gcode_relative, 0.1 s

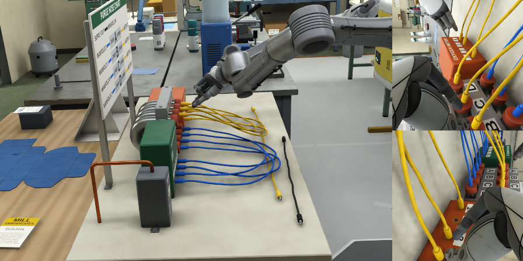R 770 -333 86, 74 -7 -66, 5 100 -4, 6, tips 16 34 134, 17 67 135, 7 47 80, -11 43 71. L 771 25 186, 75 6 -66, -4 100 4, 6, tips 16 -34 134, 17 -67 136, 7 -47 80, -11 -44 71. Base. Camera 702 1628 724, 4 -93 -37, -100 -2 -5

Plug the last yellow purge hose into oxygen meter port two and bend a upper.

T1 G91 G1 X-5.4 Y0.5 Z3.7 A0.3 B-0.3 C-3.0 S6.6
T2 G91 G1 X-4.8 Y0.3 Z2.7 A-0.2 B-0.3 C3.3 S6.5
